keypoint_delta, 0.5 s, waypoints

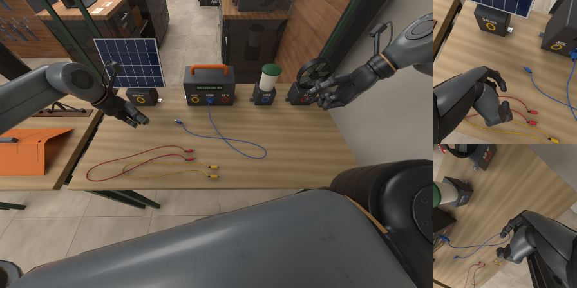R 304 312 370, -92 40 3, 40 92 1, 12, tips 17 27 123, 25 66 125, 6 44 75, -13 41 66. L -250 412 343, 69 69 -24, 47 -67 -57, 11, tips 17 -27 108, 26 -66 109, 6 -44 75, -13 -40 67. Base. Head -14 58. Camera 548, 0 85 53, 100 0 0

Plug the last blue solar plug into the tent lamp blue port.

R500500501500501499500501499t500500500i500500500m500500500r500500500 L500500501498503502502497496t499500500i500500500m500500500r500500500 B569500501
